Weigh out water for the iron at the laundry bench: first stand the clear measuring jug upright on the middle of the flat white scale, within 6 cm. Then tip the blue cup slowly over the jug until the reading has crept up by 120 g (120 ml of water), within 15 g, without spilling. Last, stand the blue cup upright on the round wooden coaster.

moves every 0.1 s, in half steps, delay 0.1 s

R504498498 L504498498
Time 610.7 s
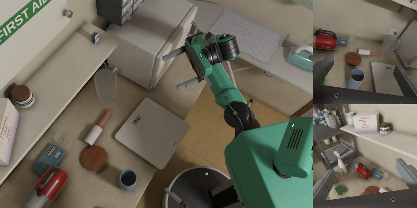C562 R538700384411525462460498592110e583757464 L531753284435535568566482573110e605759166

R504496498 L504496498
R504486500e500490500 L504486500e498490500
R504474500e496478498 L502474500e498478500
R504464500e502464500 L502464500e500466500
R504454498e506454503 L504456498e500458500
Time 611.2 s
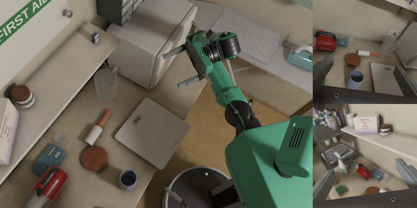C562 R538696384411525462460498592110e584754464 L531749284435535567566482573110e605757166

R504446498e517442507 L506446500e498452500
R506448498e514446505 L504450498e498454500
R504458500e504458502 L504458500e498462500
R502466500e496470498 L502466498e500468500
R502466498e502468500 L502466498e500470500
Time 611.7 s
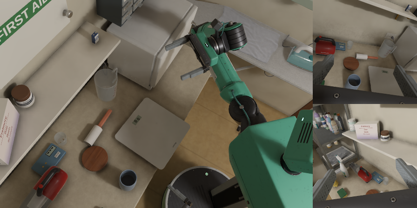C562 R538685384411526462460498592110e586741465 L532738284435535567566482573110e605745166

R504466498e500468500 L502468498e500470500
R506464498e502466500 L504466500e500468500
R506464498e502466500 L504464500e500466500
R504462500e500464500 L504460500e500464500
R504462500e494466497 L504462500e500462500
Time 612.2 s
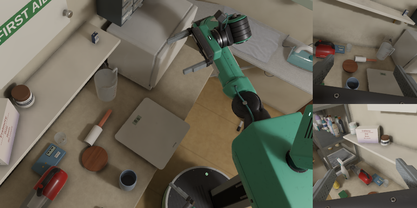C562 R538676384411525462460498592110e587732465 L531729284435535568566482573110e605736166

R502458498e494462498 L504460498e500460500
R502456498e500458500 L504458498e500460500
R504458498e500460500 L504458498e500462500
R506458500e502460500 L504458500e498460500
R504462500e500464500 L504462500e500464500
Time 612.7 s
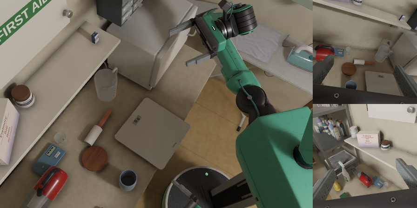C562 R538665384411525462460498592110e586722465 L531718284435535567566482573110e605726166

R504462500e502464500 L502462498e500466500
R504462498e500462500 L502460498e500464500
R504458498e498460500 L504458498e500460500
R504464498e490468495 L506464500e500464500
R504472498e477482490 L504474500e502470500
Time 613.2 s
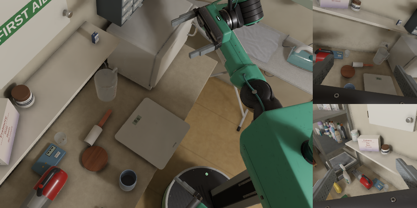C562 R538655384411526462460498592110e586712465 L531708284435535567566482573110e605716166

R504484498 L502486498
L502494498
hold
R506496500
hold
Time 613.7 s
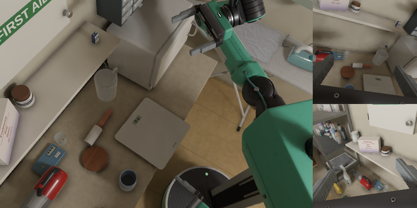C562 R538653383411525462460498592110e583709464 L531706284435535568566482573110e605712166

hold
R500512502500502498500
R493532507500506496493
R481558512502508494500
R471580518501512490491
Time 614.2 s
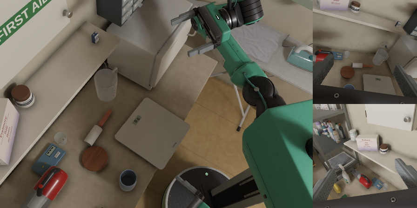C562 R537657385411527464462499593103e579713462 L532705284435535567566482573110e605712166

R462590527501514488500e479596470
R455592534501516486496e523586490
R455590536501518486500e538580497
R455590536501518488496e544572494
R454592532501516488500e541574489
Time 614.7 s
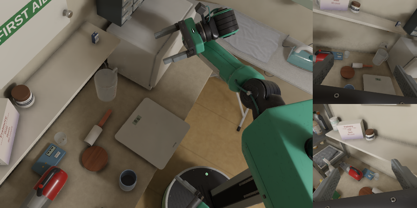C562 R525681393410537476475503597090e576737455 L531705284435535568566482573110e605712166

R456596528501514488496e549566490
R460598523501514488500e554560494
R464600521501516488496
R471602518501516488500
R479604514501514488495
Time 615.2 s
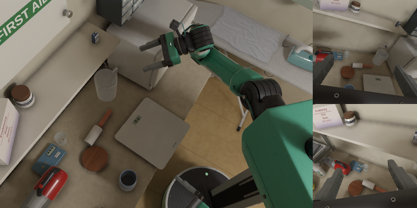C562 R513708400413548488489504599082e589756452 L531705284435535567566482573110e605712166

R487606511501514488500e550560472
R491608509501514488496e552556472
R495608506501514488500e552550474
R497610506501514488495e552544476
R498608506501516488500e548538476
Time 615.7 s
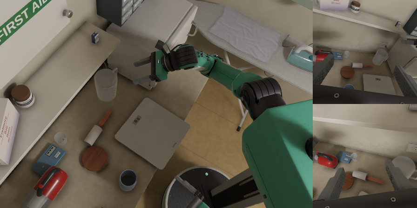C562 R509737403418557499502504600068e603771445 L531706284435535568566482573110e605712166

R499608508501516486496e544532476
R493608513499516486500e534528477
R483606517499516486497e522524478
R472600522501518486500e504518480
R462594527501518486497e490514481
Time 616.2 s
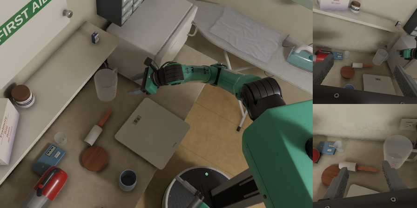C562 R506764406426566509515503599061e614780439 L531705284435535567566482573110e605712166

R452590532501516486500e476512482
R445584537501516486500e462510483
R439576541501516486500e451506484
R435568543501516486500e442504483
R432560546501516488500e434500481
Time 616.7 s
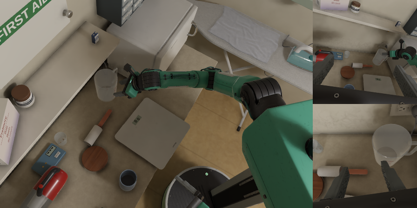C562 R491790416439576521532499595058e607783434 L531705284435535567566482573110e605712166

R430552546501516488497e428496480
R437538541501514490500
R450524532499510492500
R471512518500506496500
R491502507
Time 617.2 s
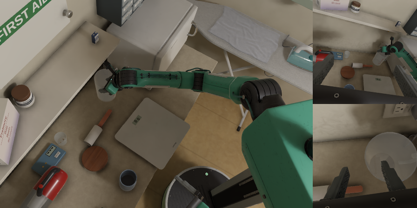C562 R475802427450582528543495590058e592782430 L531706284435535567566482573110e605712166

hold
hold
hold
hold
hold
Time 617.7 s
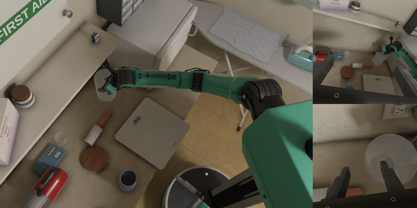C562 R474802427450582529543495590055e590781430 L531705284435535567566482573110e605712166

hold
R504494500
R506494500
hold
hold
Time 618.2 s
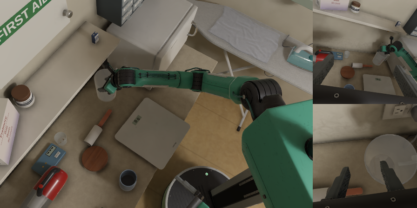C562 R474802427450582529543495590055e590781430 L531705284435535567566482573110e605712166

R500500500
R494518502
R489538509
R483558513e492510481
R481564516500502500500e490512477
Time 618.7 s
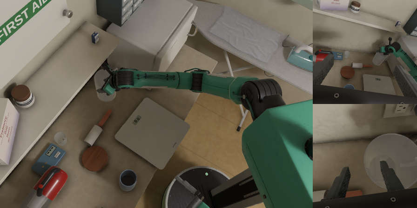C562 R472807429450582529543495590055e590782429 L531705284435535568566482573110e605712166

R483556513e488508481
R487540509e487504487
R494520504
hold
hold
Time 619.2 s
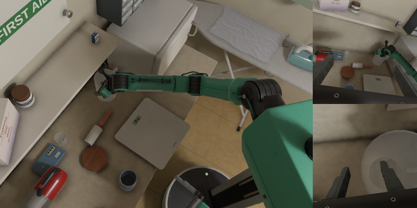C562 R468819431450582529544495590055e588783425 L531705284435535567566482573110e605712166

R502496500500500500460
R502498500500500500460
R502498498500500500460
R502498498500500500471
hold
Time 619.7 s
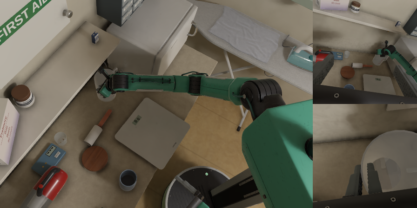C562 R468819431450582529544495590008e588783426 L531705284435535567566482573110e605712166

hold
R504494500
R504478498
R506458498
R515442491
R525434484e503496510
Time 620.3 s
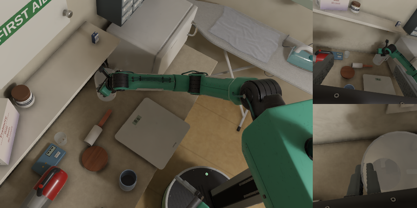C562 R468815431450582529544495590007e588782427 L531705284435535567566482573110e605712166

R527442484e504498506
R523458484e504498504
R515476491e500498502
hold
hold
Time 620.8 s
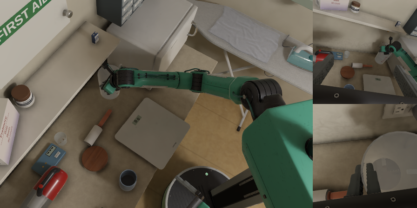C562 R473803428450582529544495590007e590782429 L531705284435535568566482573110e605712166

hold
R521498482500496500500
R543498464500494500500
R566498448502492500500e546518500
R581498435502490500500e556520497
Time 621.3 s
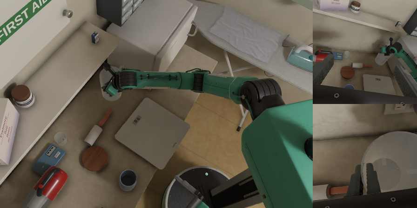C562 R477804424450582528542495591007e593782430 L531706284435535568566482573110e605712166

R588498429500490500500e560518497
R588498427500490500500e560516495
R590500426500490500500e558516493
R590502426500490500500e558514493
R590502426500490498500e555512491
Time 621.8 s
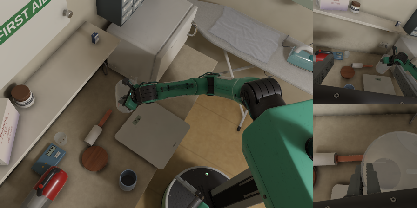C562 R497804408447581524534495594007e610787429 L531705284435535568566482573110e605712166

R588500427500490500500e553510490
R590500426500490500500e553510488
R590500426500488500500e551508488
R590500426500488498500e549508486
R587502431500490498500e549508484
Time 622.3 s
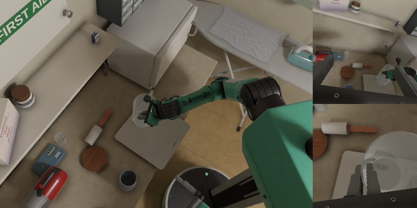C562 R522804387445581518524495597007e625790427 L531705284435535568566482573110e605712166

R573516440500492500500
R556532453500494500500
R532540475
R513536493
R502522500
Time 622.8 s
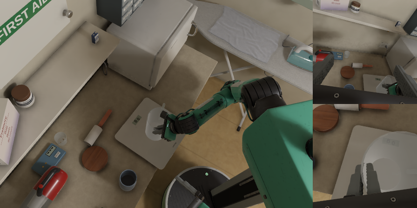C562 R539810373444582515518495598007e637790424 L532705284435535568566482573110e605712166

R502508500
hold
hold
R502500502500500500540
R502500502500500500540
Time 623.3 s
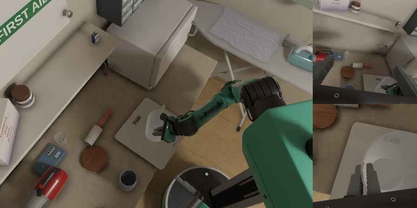C562 R539813373444582515518494598007e638790424 L531705284435535568566482573110e605712166

R502498502500500502535
hold
R502494498498500500503
R501478488498498500500e487510489
R498458476500494500513e472516482
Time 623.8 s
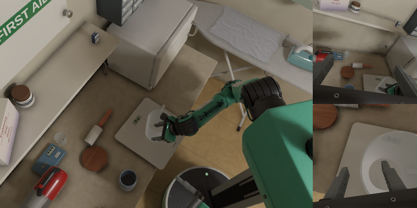C562 R539813373444582515518495598059e638790424 L531705284435535568566482573110e605712166

R490440455500488500500e446522474
R481430435498484502519e423526466
R473430420498478502500e406528458
R467440412496472502513e402526452
R464468407496466502500e416518457
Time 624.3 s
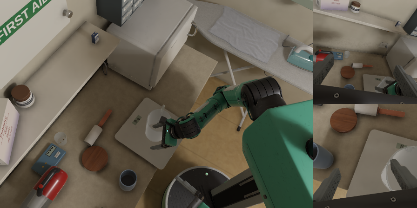C562 R535798360442581507506496600091e623795416 L531705284435535567566482573110e605712166

R464498405496464504504e437510467
R468530408496462504500e460504479
R471554414494462502500e477502488
R470568422494466502500e483500493
R472572432494470502500e483500493
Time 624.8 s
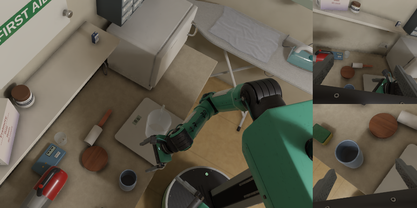C562 R526799337441580488477498597108e609798409 L531705284435535568566482573110e605712166

R478562448496476502500e484498497
R485546465496484502500e479494508
R493524483498492502500e483492511
hold
R502500502
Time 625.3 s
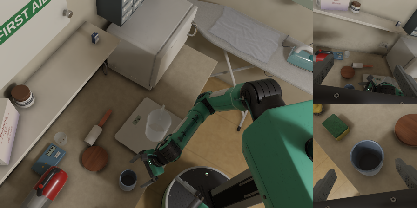C562 R519814323444578474457500590108e604797409 L531706283435535568566482573110e605712166

hold
hold
hold
hold
R500500502
hold
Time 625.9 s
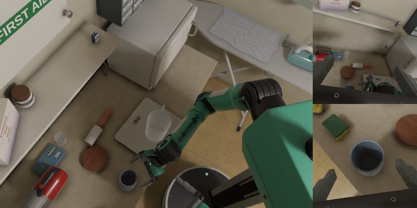C562 R519814323444578473457500590108e604797409 L531705284435535568566482573110e605712166

hold
R502498502
hold
R498508500
R490526497
R481544492
R473558488e495506482
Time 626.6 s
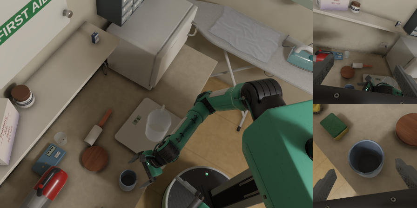C562 R517818322444578473457500590108e604797409 L531705284435535568566482573110e605712166

R471562488500500498500e494508478
R475560490e492506479
R479550492e485500489
R483540491e474494502
R490526497e473490508
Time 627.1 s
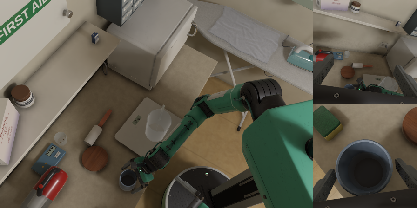C562 R510834319444579474457500590108e602798405 L531705283435535568566482573110e605712166

Re485494507
R502500502
hold
R502498500500500500460
R502498500500500500460
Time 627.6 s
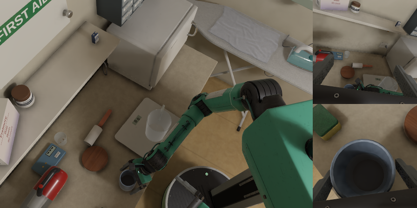C562 R509836319444579473457500590108e598797406 L531705284435535568566482573110e605712166

R502498500500500500460
R502500502500500500460
R502500502500500500490
R502500502500500500490
R502488502500500500490
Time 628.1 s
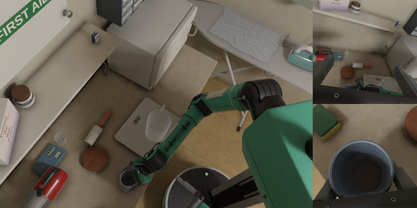C562 R509836319444579473457500590081e598797406 L531705284435535568566482573110e605712166

R502468504
R505444510
R512424521e492488523
R516426529e496488528
R514440529e498488526
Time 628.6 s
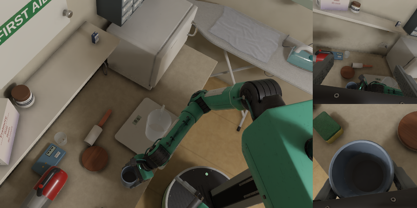C562 R510825322445579473457500590081e597796409 L531705284435535568566482573110e605712166

R510462521
hold
hold
hold
hold
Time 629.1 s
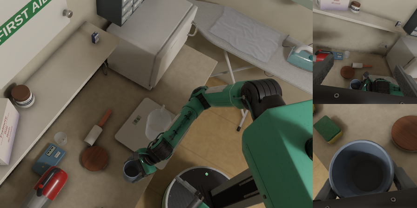C562 R512819325445579473457500590081e597794413 L531705284435535568566482573110e605712166

hold
R504494502
R504494502
hold
hold
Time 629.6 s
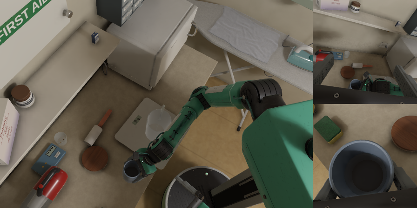C562 R512819325445579473457500590081e597794413 L531705284435535568566482573110e605712166

R507480515502498504500
R511460535506498505500
R515442557513496507500
R518430569515496509500e494468555
R518424575517496511500e497462560
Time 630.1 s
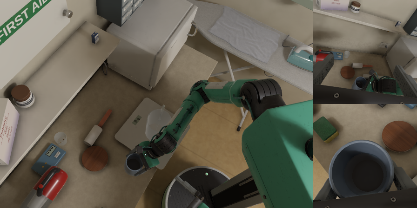C562 R514810334442578477455493589081e596790420 L531705284435535568566482573110e605712166

R518420577517496513500e495454565
R518418577519496512500e494446569
R518420577519496510500e496440569
R517424579519496510500e498432570
R511432581519496510500e493406585
